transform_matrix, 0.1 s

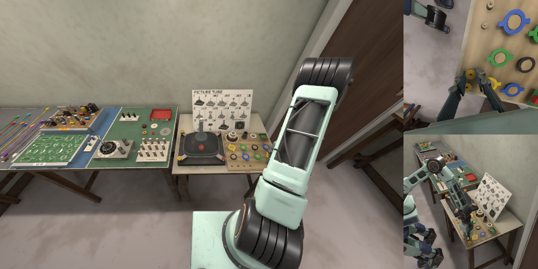R 400 -286 23, 0 0 -100, 86 51 0, 27. Base. Camera -2 135 752, 66 0 -75, 0 -100 0
matrix: -0.514 0.858 0.000 0.400 0.858 0.514 -0.001 -0.286 -0.001 0.000 -1.000 0.023; gripper: 0.027
base: 0.000 0.000 0.000

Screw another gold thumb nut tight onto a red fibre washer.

matrix: -0.521 0.853 0.000 0.400 0.853 0.521 -0.001 -0.285 -0.001 0.000 -1.000 0.035; gripper: 0.023
